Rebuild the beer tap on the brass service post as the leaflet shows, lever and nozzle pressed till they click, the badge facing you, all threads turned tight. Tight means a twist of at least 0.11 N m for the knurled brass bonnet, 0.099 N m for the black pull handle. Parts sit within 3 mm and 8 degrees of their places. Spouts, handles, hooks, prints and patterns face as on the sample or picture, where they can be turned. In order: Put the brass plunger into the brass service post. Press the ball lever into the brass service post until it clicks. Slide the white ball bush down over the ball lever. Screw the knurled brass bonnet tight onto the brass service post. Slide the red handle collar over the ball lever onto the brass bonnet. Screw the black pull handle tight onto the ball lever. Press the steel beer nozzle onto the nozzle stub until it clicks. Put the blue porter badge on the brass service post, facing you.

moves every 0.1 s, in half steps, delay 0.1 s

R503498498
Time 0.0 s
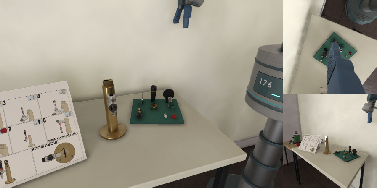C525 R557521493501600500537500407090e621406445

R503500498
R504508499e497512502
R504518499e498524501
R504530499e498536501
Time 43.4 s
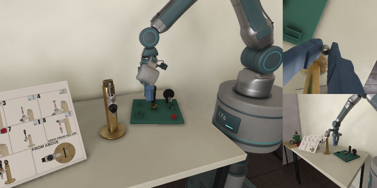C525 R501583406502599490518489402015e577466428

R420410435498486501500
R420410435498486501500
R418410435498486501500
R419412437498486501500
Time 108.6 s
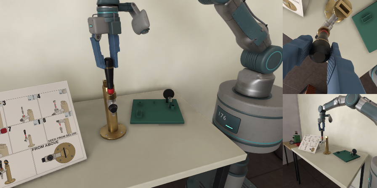C525 R473544387501600500588499547032e562482416

R506504482500616497500
R503504482500616497500
R500504484499616498500
R497504487499614498500
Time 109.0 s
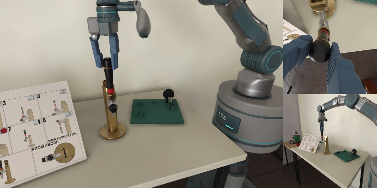C525 R473544383501600499594499465032e562483414

R493504488498614497500
R490504490498616497500
R487504493499616498500
R486504496499614498500
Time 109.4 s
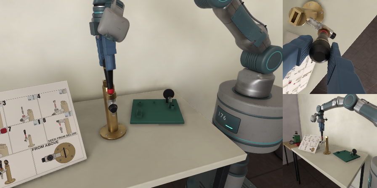C525 R470544381501600498538498407032e559486413

R486504498500614500500
R485504504498616501500
R488504507498616501500
R489504512500616500500
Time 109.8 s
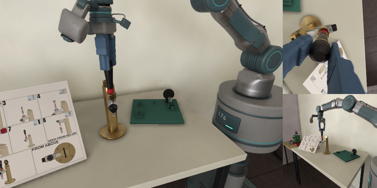C525 R467544381499600498457497410032e557489413

R490504513500614500500
R492504516500614500500
R495504519500616500500
R499504521500616497500
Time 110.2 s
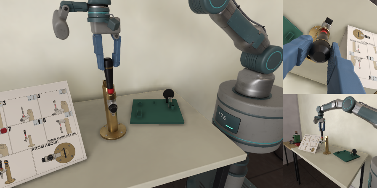C525 R464544384497600499404497471032e556490413

R503504520500614497500
R509504518502614499500
R514504517502616499500
R514504514502608499500
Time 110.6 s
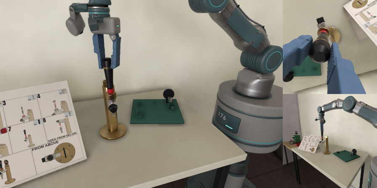C525 R465544387497600501414497552032e557488415

R510504510500568497500
R507504505502526499500
R504504502
hold
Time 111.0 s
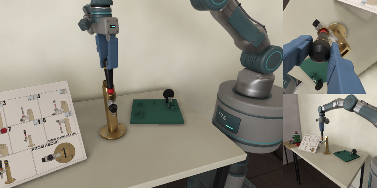C525 R466544388498600501434498575032e558487415

R504504502502500499510
R504502502
R503500500502492499500
R498496494499452498500
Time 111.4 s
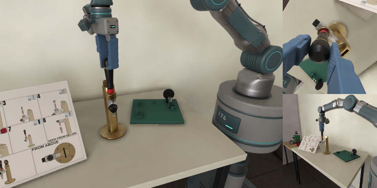C525 R466545388499600502432498573042e558488415

R493488488498408497500
R493492485499386498500
R498498481500382500500
R505496481500382500500
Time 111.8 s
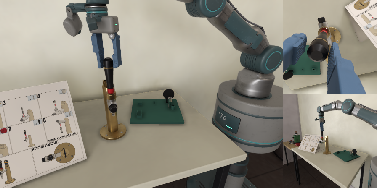C525 R464544385500600500400500508042e554493413

R509496483500382500500
R510498484498382501500
R514500486500382503500
R520498489500382503500
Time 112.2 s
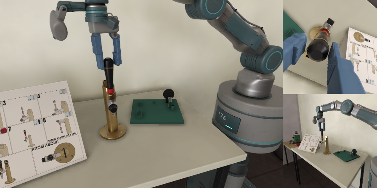C525 R465544382500600500429500429042e555493412

R522496493500382500500
R522496495500382500500
R520498499500382500500
R522498503498382501500
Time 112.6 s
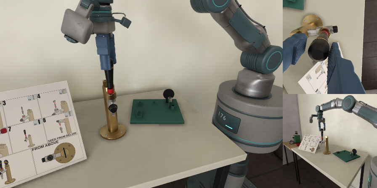C525 R469543380500600500508500400042e559487412

R521498507500382500500
R519496511501382502500
R516498513501382502500
R514498517500382500500
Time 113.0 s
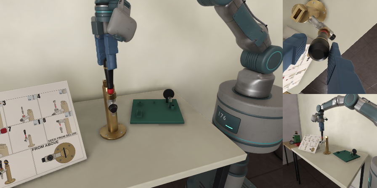C525 R472543382499600500581501442042e563482414

R511498520500382500500
R503498520500382500500
R501496520501382502500
R498498520501382502500
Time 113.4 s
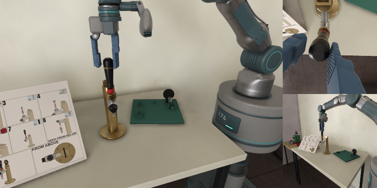C525 R473543386500600499597500524042e564480416

R495498517501380502500
R491498515501380502500
R486498511501382502497
R485498507501382502500
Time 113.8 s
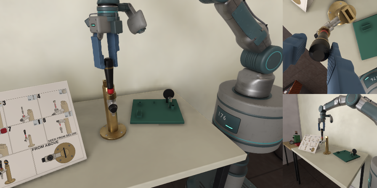C525 R471543389500600499544500590042e562482417

R486498501501390502500
R493496501501430502485
R500498500501474502500
hold
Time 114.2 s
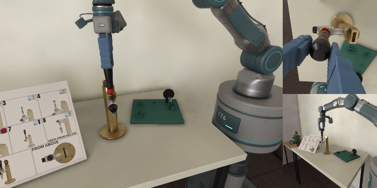C525 R468543389500600500492500600032e559485416

hold
hold
R510498500500546500490
R517498499500590500500
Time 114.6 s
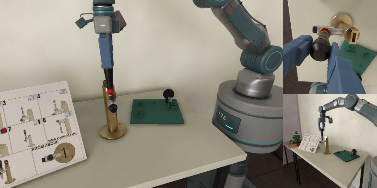C525 R469543389500600500505500600032e560484416

R520498497500608500500
R518498493499608498500
R514498492499610498500
R513498490500610497500
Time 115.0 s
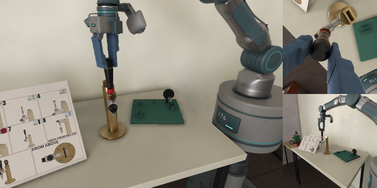C525 R472544388499600500575500566032e563481416

R510498487499610498500
R509498485499610498500
R506498485499610498500
R502498486499610498500
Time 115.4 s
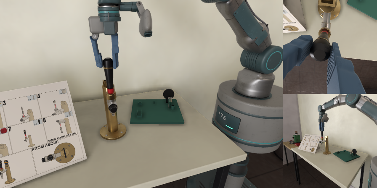C525 R473544384500600500600500492032e564481415

R499498486499610498500
R496498488499610498500
R494498489497610500500
R491498492497610500500
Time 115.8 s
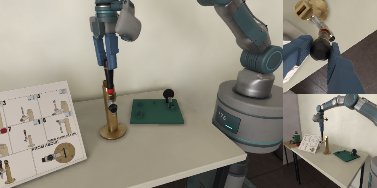C525 R471544382500600500563500423032e561484413

R489498493500610500500
R488498497500610500500
R487498500500610500500
R488498504498610501500
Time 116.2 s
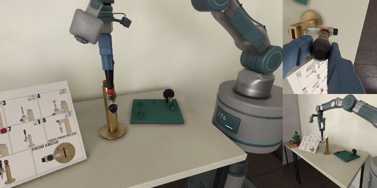C525 R468544381501600500488500401032e557489412

R488498507501610502500
R490498510501610502500
R491498515500610500500
R495498517500610500500
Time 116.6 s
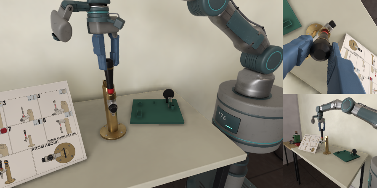C525 R465544382500600499420500440032e555492413

R498498517502610499500
R501498517503610498500
R504498517503610498500
R509498518502610499500
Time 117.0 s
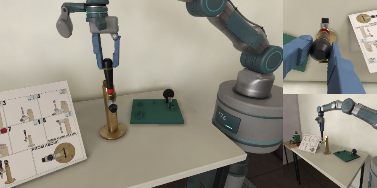C525 R464544385500600500401500517032e555492414

R512498516502610499500
R514498514500602497500
R509498508500566497500
hold
